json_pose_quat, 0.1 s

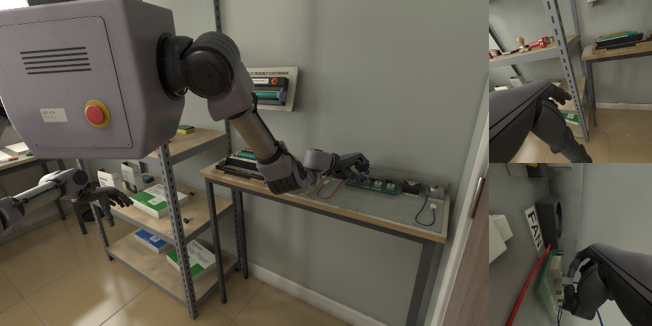R 499 -648 33, -29 -79 -53, 84 -48 26, 4, tips 15 33 108, 22 60 110, 5 45 62, -12 43 56, -28 40 50. L 223 216 13, 9 -37 -92, -100 -7 -7, 96, tips 15 12 123, 26 -105 124, 5 -106 125, -16 -106 122, -40 -102 103. Base. Camera -498 -387 503, 91 19 -38, 18 -98 -7
{"right": {"position": [0.499, -0.648, 0.033], "rotation": [0.334, 0.788, 0.383, -0.348], "gripper": 0.004, "thumb": [0.015, 0.033, 0.108], "index": [0.022, 0.060, 0.110], "middle": [0.005, 0.045, 0.062], "ring": [-0.012, 0.043, 0.056], "little": [-0.028, 0.040, 0.050]}, "left": {"position": [0.223, 0.216, 0.013], "rotation": [0.106, 0.714, -0.673, 0.163], "gripper": 0.096, "thumb": [0.015, 0.012, 0.123], "index": [0.026, -0.105, 0.124], "middle": [0.005, -0.106, 0.125], "ring": [-0.016, -0.106, 0.122], "little": [-0.040, -0.102, 0.103]}, "base": [0.000, 0.000, 0.000]}

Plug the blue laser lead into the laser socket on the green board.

{"right": {"gripper": 0.008, "thumb": [0.015, 0.031, 0.108], "index": [0.022, 0.062, 0.109], "middle": [0.005, 0.045, 0.063], "ring": [-0.012, 0.042, 0.056], "little": [-0.027, 0.039, 0.051]}, "left": {"position": [0.222, 0.216, 0.012]}}
